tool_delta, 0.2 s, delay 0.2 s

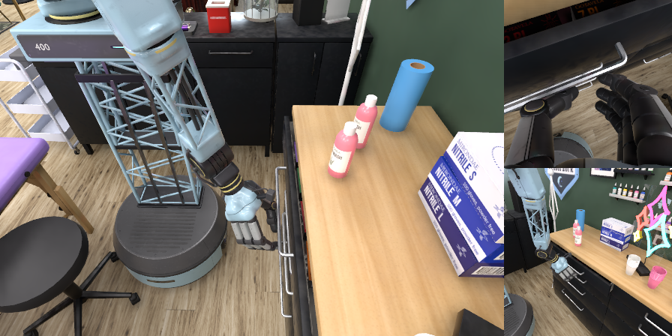R 39 681 407, 51 82 -26, -45 0 -89, 31, tips 0 -29 176, 30 26 178, 0 25 178, -30 26 178. Camera 700, -1 72 70, 100 1 0

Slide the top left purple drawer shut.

R526485518500500500499t500501500i500500500m500500500r500500500
